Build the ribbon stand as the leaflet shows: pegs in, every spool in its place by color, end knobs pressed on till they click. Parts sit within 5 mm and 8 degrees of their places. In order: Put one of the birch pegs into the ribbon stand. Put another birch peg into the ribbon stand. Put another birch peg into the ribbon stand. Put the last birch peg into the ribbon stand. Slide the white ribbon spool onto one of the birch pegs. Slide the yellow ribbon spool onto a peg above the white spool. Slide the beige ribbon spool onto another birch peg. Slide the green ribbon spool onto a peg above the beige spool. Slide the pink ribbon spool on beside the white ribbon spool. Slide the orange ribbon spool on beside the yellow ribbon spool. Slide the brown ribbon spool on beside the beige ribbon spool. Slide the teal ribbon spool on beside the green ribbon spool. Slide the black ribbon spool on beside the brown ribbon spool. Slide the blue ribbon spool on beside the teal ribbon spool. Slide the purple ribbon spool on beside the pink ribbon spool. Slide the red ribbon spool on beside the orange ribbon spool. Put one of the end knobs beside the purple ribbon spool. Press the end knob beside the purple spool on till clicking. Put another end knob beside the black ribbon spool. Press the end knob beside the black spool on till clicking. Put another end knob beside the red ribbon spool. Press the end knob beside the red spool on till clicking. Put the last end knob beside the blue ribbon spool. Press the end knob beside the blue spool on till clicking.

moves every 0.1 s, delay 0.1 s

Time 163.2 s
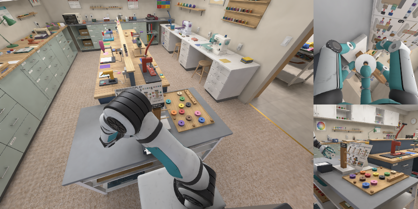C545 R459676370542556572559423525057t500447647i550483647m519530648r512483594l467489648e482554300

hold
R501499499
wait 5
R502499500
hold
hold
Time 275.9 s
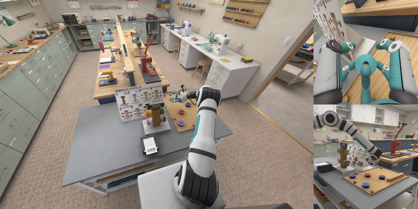C545 R539679449418548532549587495057t500447647i550483647m521529648r513483594l467490648e563590351

R505488475486509509500
R504488474486509509500
R503489473487509509500
R503488474488509508500
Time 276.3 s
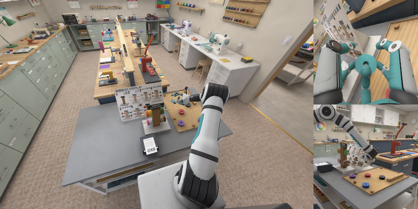C545 R541675439416543534536590473057t500447647i550483647m521529648r513483594l467490648e565580346

R503488473487509508500
R503488473487509509500
R503489473487509509500
R502488473487509509500
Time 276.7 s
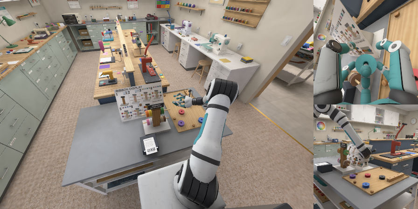C545 R542669427416539539516585450057t500447647i550483647m521529648r513483594l467490648e566571340

R502488472487509509500
R502488472487509509500
R502489473488509509500
R502489473488509508500
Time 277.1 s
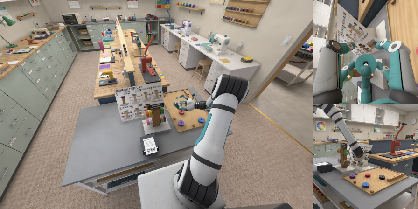C545 R543664415417535544496574433057t500447647i550483647m521529648r513483594l467490648e567562333

R501488472487510508500
R501488471487510509500
R501489472488509509500
R501489472488509509500
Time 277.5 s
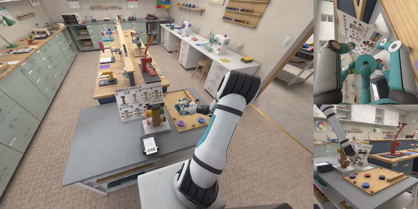C545 R544660403420534550476558422057t500447647i550483647m521529648r513483594l467490648e566554325

R500489472488510509500
R500490474488510509500
R500491476490508508500
R500493482492506506500
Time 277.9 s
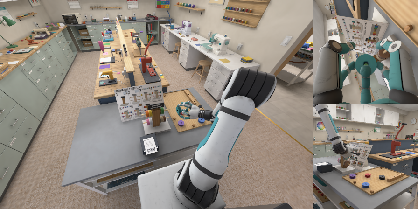C545 R544655392424533556457539419057t500447647i550483647m521529648r513483594l467490648e565547316

R500496488495504504500
R500498494
R500498497499500501500
R500498498499500500500
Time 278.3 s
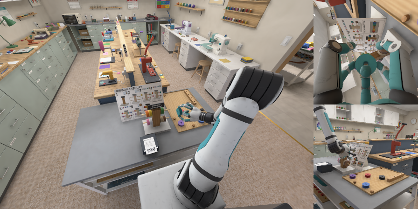C545 R545654388425532558451532419057t500447647i550483647m521529648r513483594l467490648e564544312

hold
R500499499500500500500
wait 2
R497503507
R493508516
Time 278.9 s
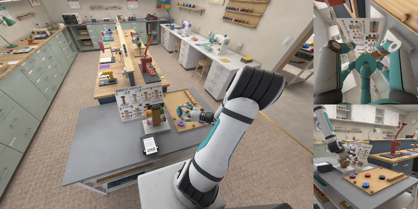C545 R545654388425533558451531419057t500447647i550483647m521529648r513483594l467490648e563544312

R488512524
R484514527500499501500
R482511521
R482507513
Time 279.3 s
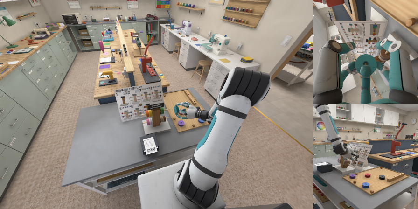C545 R540659397424532557452531418057t500447647i550483647m521529648r513483594l467490648e563549320

R485502504
R488500498
R489498496
R489498495
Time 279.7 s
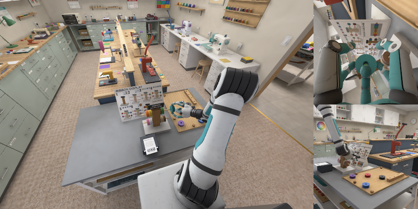C545 R533661401424532557451531418057t500447647i550483647m521529648r513483594l467490648e560550323

R486499495
R482499494
R478498493
R476498492
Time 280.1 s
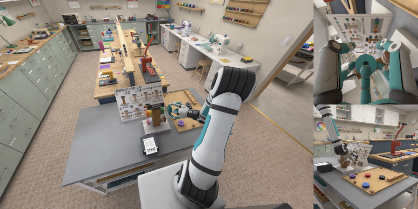C545 R527661399424532557451531418057t500447647i550483647m521529648r513483594l467490648e557549323

R480498494
R487499496
R494499497
R498499498
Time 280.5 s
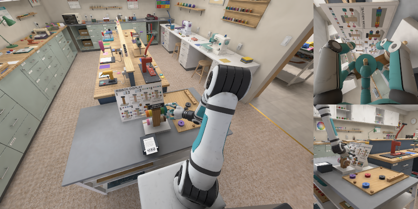C545 R519660397424532557451531418057t500447647i550483647m521529648r513483594l467490648e553547322

hold
hold
Rm502503500l496499500
Rl497499500
hold
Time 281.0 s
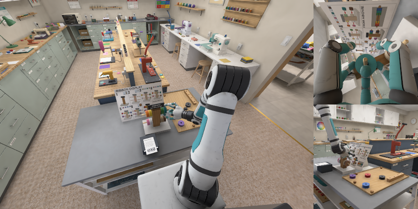C545 R518660397424532557451531418057t500447647i550483647m521529648r513483594l466489648e552547322

Rm502503500l497499500
hold
Rm501501499l498499499
hold
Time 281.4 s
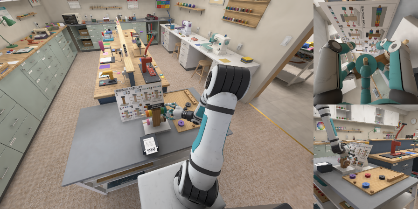C545 R518660397424532557451531418060t500447647i550483647m524533648r513483594l462488648e552547322

hold
hold
R507496494
R515494490
R521493491501500498500
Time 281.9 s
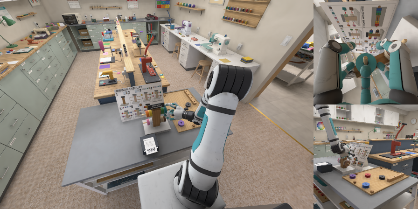C545 R520659395424532557451531418060t500447647i550483647m524533647r513483594l462488647e553546321

R523495496503500495500
R525499506505500491500
R527503516507500488500
R527506521508500485500
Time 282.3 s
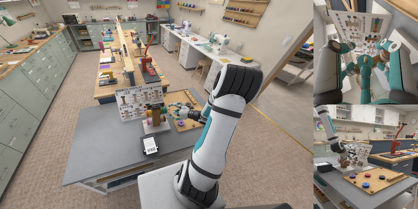C545 R530658396428536559455540420060t500447647i550483647m524533647r513483594l462488647e556545318

R526509523508500483500
R523511523507499483500
R521512522507499483500
R520513521508499483500
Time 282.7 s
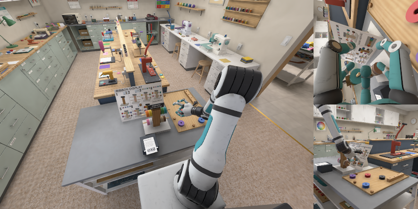C545 R541663406437546563468558425060t500447647i550483647m524533647r513483594l462488647e558547319

R519514521508498483500
R519514521507498483500
R520514521506499482500
R520514520506499482500
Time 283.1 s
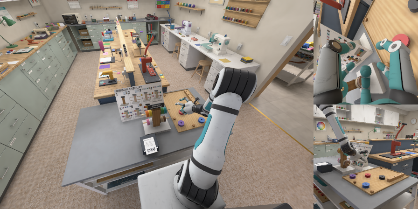C545 R550670416448554566488572432060t500447647i550483647m524533647r513483594l462488647e560551324

R520513520507498482500
R520513520506498483500
R520512521506498483500
R520512521506497482500
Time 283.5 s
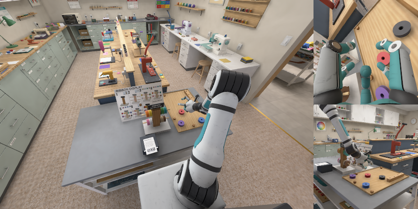C545 R560677426460560570510578439060t500447647i550483647m524533647r513483594l462488647e561555329

R520512521505497482500
R520511522505498482500
R521511522505497482500
R521511521504497482500
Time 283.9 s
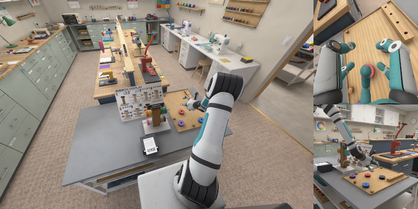C545 R569683436474563573534577446060t500447647i550483647m524533647r513483594l462488647e562560334

R522510521504497482500
R520509521504497483500
R519508519503497484500
R514505514502498488500
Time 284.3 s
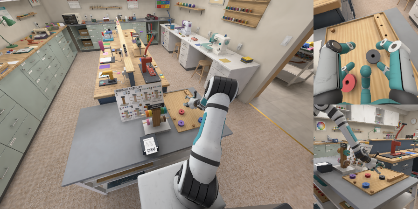C545 R578687444485564575554569452060t500447647i550483647m524533647r513483594l462488647e563567339

R508502508502499493500
R504501504501500496500
R502500501
R501499500500500499500
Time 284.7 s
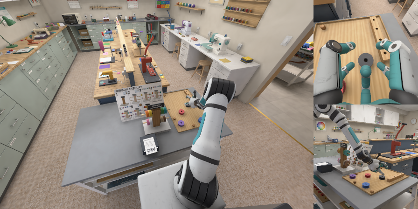C545 R582689449491564576564562454060t500447647i550483647m524533647r513483594l462488647e563570341

hold
hold
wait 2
R498504507
R497510514501499500500
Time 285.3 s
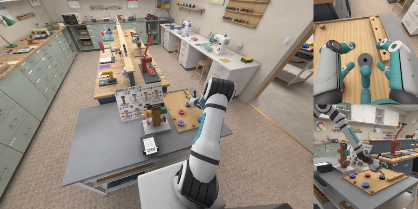C545 R583689449492564576564562454060t500447647i550483647m524533647r513483594l462488647e563570341

R497519513
R498523508
R499520503
R500514500
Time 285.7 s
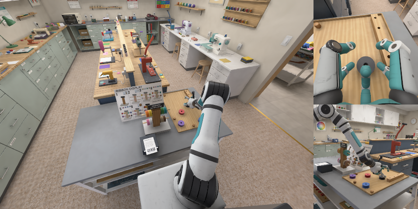C545 R581697455491564576564562455060t500447647i550483647m524533647r513483594l462488647e564578346

R500507498
R500502498
hold
hold
